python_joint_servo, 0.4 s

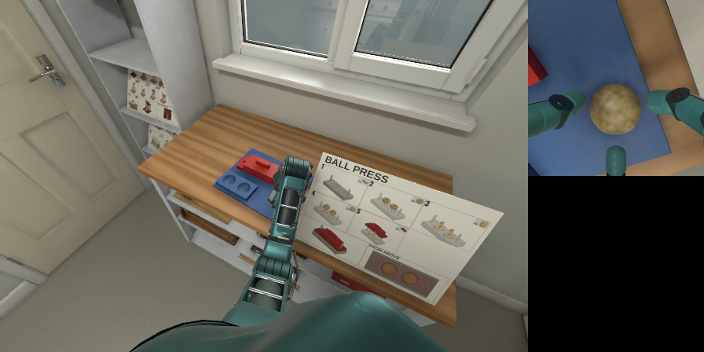R joints 60 31 92 12 -85 164, 357 -431 37, 0 0 -100, -75 66 0, 58, tips 0 -37 152, 32 19 152, -32 19 152. Torso joints 575. Base. Head -45 49. Camera 86 -55 688, 47 -47 -75, -70 -71 0
arm.servo_j([1.045, 0.544, 1.598, 0.210, -1.475, 2.871])
arm.gripper.move(0.058)
arm.move_thumb(0.000, -0.037, 0.152)
arm.move_index(0.032, 0.019, 0.152)
arm.move_middle(-0.032, 0.019, 0.152)
torso.move(0.575)
base.move(0.000, 0.000, 0.000)
head.move(-0.782, 0.849)

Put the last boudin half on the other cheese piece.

arm.servo_j([1.045, 0.525, 1.571, 0.211, -1.427, 2.860])
arm.gripper.move(0.057)
arm.move_index(0.031, 0.018, 0.152)
arm.move_middle(-0.032, 0.018, 0.152)
head.move(-0.780, 0.850)
